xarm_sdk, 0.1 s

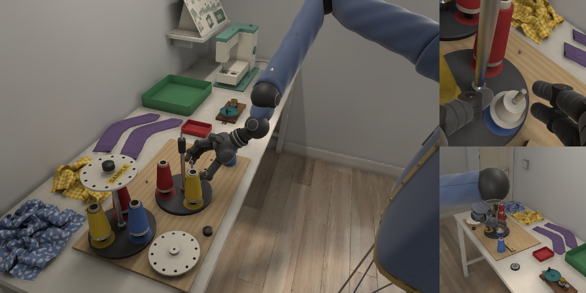R 742 71 837, 62 43 -65, 71 -66 25, 47, tips 0 -36 177, 15 33 178, -15 34 178. Base. Camera 223 684 1503, 45 -67 -58, -81 -58 4
arm.set_servo_cartesian([742.5, 70.9, 837.4, 159.1, -45.6, 62.4])
arm.set_gripper_position(261)
arm.move_thumb(0.0, -35.6, 176.5)
arm.move_index(15.2, 33.3, 177.6)
arm.move_middle(-15.2, 34.3, 178.4)
base.move(0.0, 0.0, 0.0)

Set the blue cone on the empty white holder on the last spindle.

arm.set_servo_cartesian([733.1, 61.1, 855.2, 159.1, -45.6, 62.5])
arm.set_gripper_position(320)
arm.move_thumb(0.0, -41.6, 176.5)
arm.move_index(15.2, 40.3, 178.6)
arm.move_middle(-15.2, 40.3, 178.4)
base.move(0.1, 0.1, 0.0)
